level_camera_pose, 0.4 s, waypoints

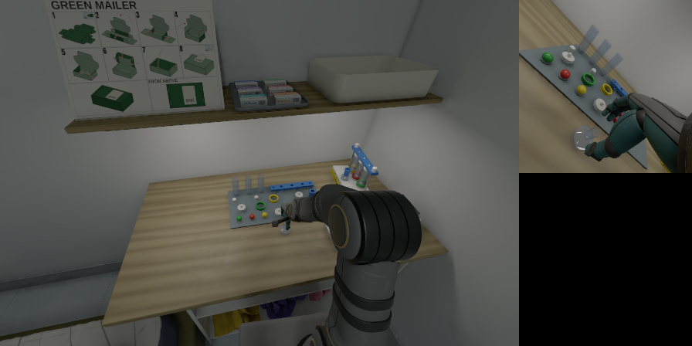R 102 638 475, 0 100 0, -10 0 100, 52, tips 13 7 105, 18 72 105, 3 72 105. Base. Camera 710, 0 64 77, 100 0 0
R525659369500600500490500600052t500500500i500500500m500500500 B500500500

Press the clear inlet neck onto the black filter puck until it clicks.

R526670369500600500490500600052t500501500i500499500m500498500
